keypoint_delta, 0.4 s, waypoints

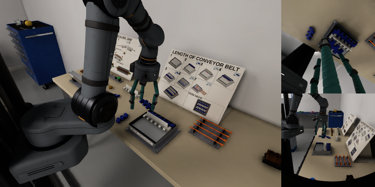R 4 446 593, -11 99 -3, 83 11 54, 89. Base. Camera 589, 0 55 84, 100 1 0

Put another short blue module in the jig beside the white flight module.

R507541481515500482481501509 B500500500
